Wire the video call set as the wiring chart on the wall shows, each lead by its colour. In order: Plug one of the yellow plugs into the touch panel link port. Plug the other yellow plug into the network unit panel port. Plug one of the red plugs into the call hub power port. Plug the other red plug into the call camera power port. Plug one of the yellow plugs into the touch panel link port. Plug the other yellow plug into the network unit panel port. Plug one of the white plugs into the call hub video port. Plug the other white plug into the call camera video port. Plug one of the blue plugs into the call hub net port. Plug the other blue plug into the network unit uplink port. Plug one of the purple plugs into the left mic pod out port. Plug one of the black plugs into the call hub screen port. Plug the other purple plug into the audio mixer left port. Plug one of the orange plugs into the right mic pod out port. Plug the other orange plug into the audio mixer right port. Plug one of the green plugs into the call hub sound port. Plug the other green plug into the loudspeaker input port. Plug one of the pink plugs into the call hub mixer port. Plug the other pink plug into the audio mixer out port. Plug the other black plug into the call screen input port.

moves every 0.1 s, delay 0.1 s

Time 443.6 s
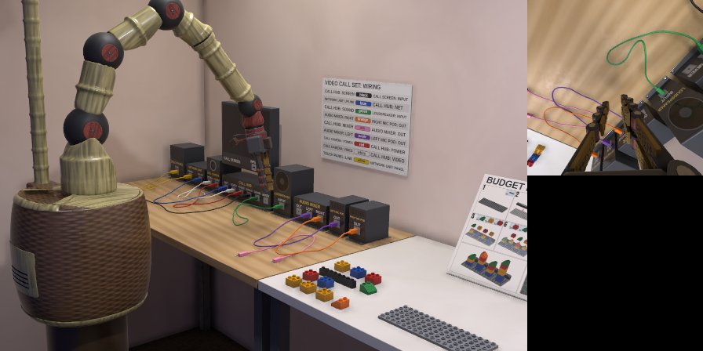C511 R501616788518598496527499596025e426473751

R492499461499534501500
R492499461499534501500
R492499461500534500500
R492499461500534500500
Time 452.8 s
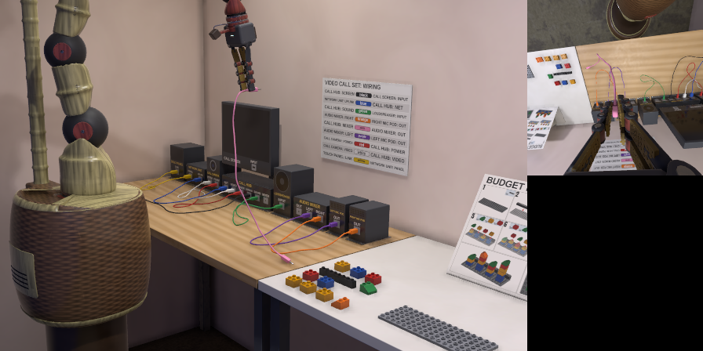C511 R490524742516598511441501581010e375447718

R499447500
R498449499
R499450499
R499453499
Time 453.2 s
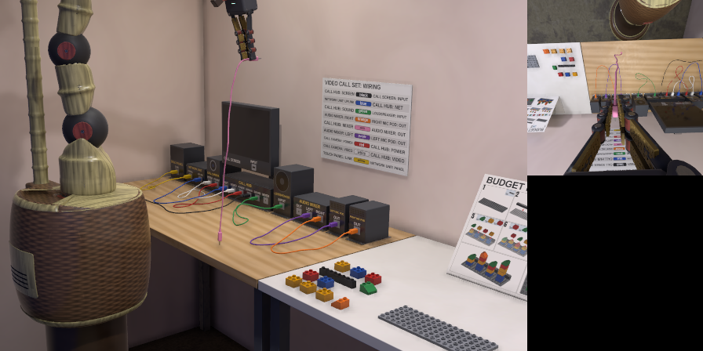C511 R490502742516598512437500578010e376446718

R499462499
R499474499500500500500
R497490501500498500500
R494502503500495500500
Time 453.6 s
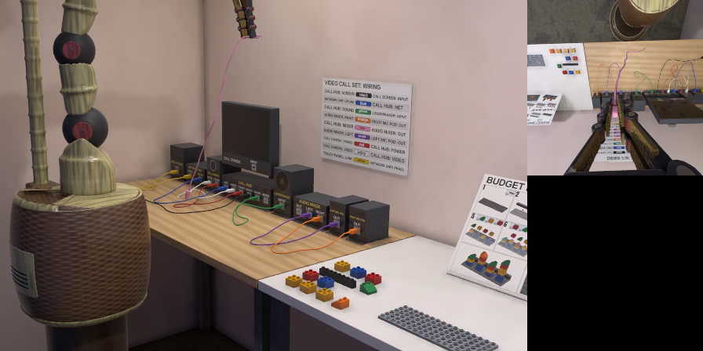C511 R490488742515598512437500577010e379445719

R490503506500491500500
R486500508500487500500
R484498509499485500500
R484498509500484500500
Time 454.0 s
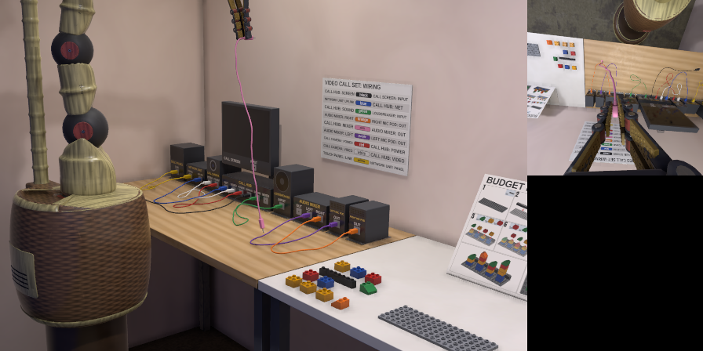C511 R485489745513598514425500566010e377445719

R485499508500486500500
R487499506500487500500
R488499506500488501500
R487499506500488501500
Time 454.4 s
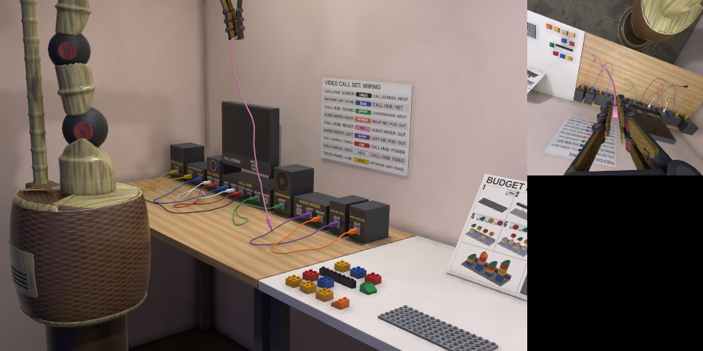C511 R480489749510598517413501549010e373445718

R485499506500486500500
R483500506500485500500
R482509506500485500500
R484520505500485500500
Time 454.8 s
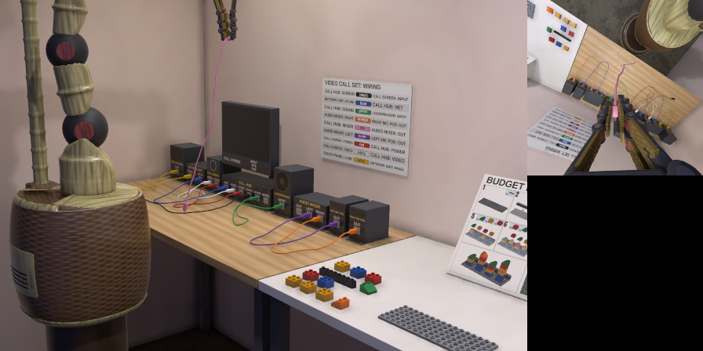C511 R473490752506598518404501529010e370445717

R488528504500489500500
R492529502500493500500
R496518500
R498505498500499500500
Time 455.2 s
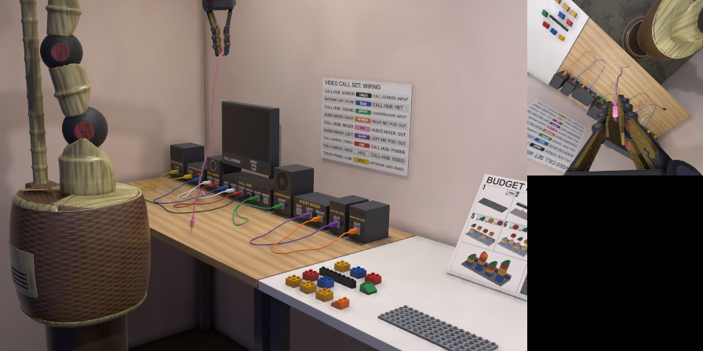C511 R469502754503598519401501515010e366446716

hold
hold
hold
hold
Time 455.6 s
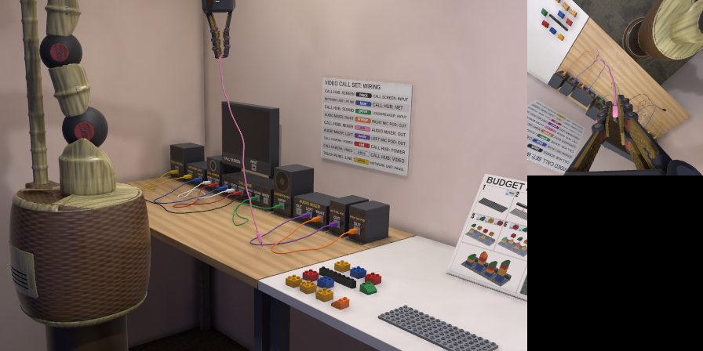C511 R469503753503598519401501515010e366446716

hold
R501511509500501500500
R503525520500502500500
R505537530500502500500
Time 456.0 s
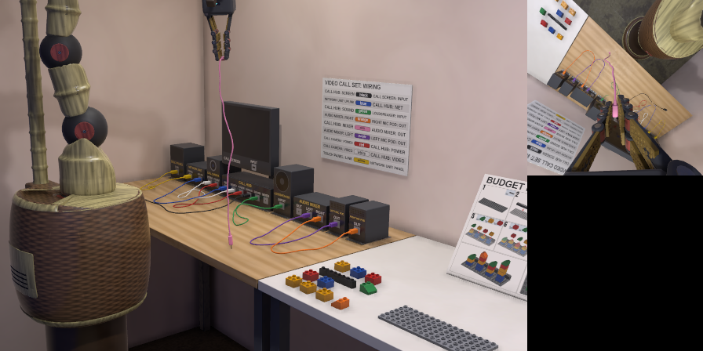C511 R469507756503598518401500516010e366446716

R506543535501503500500
R505549538501503500500
R505550538501504499500
R505550538502505499500
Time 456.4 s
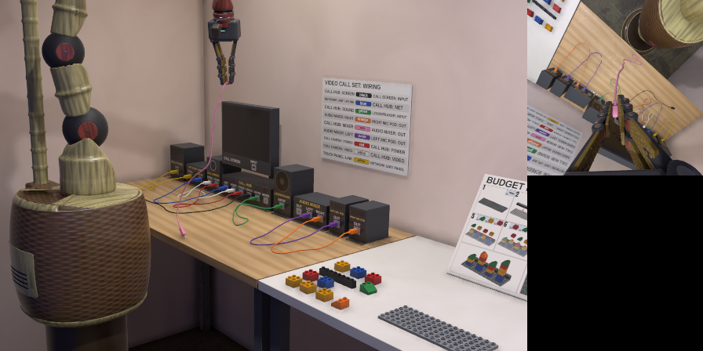C511 R472527772503598517402500520010e373447718

R505551538502506499500
R505554537501507499500
R505556536501508499500
R505558534502510500500
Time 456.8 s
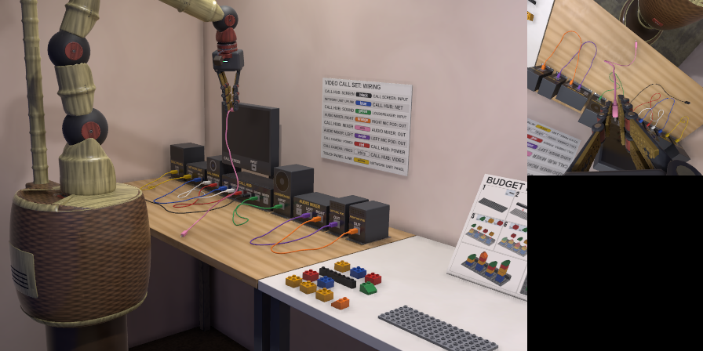C511 R474550788506598517404500529010e384449724

R504559533502512500500
R504561531502513499500
R504562531501515499500e534516534
R504563530501516499500e535520538
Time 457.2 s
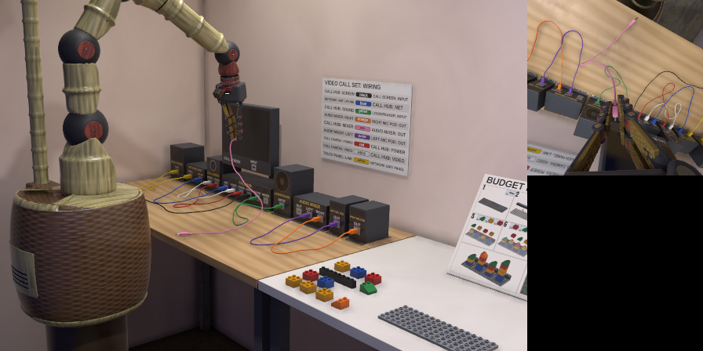C511 R476577803508598516411500546010e397454736

R504564530502516499500e534525540
R504565530502516499500e533531541
R504562530502516499500e532534543
R504562529501515499500
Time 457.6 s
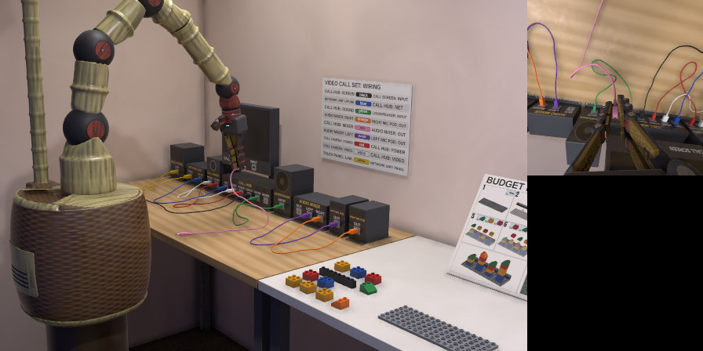C511 R478606817512598513425501566010e412464753

R506560528501513499500
R512554524502509499500
R517545519502505499500
R518529514
